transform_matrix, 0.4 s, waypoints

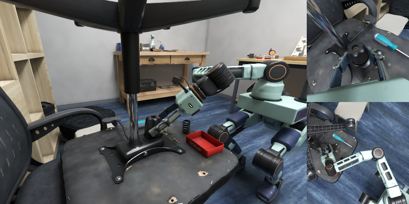R 704 -36 622, 63 -39 -67, -52 -85 1, 67. Base. Camera 942 390 886, -45 -83 -33, -88 47 0
matrix: 0.577 -0.524 0.627 0.704 -0.345 -0.852 -0.394 -0.036 0.740 0.011 -0.672 0.622; gripper: 0.067
base: 0.000 0.000 0.000

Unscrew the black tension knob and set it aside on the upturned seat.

matrix: 0.677 -0.109 0.728 0.703 -0.066 -0.994 -0.088 -0.037 0.733 0.012 -0.680 0.621; gripper: 0.057
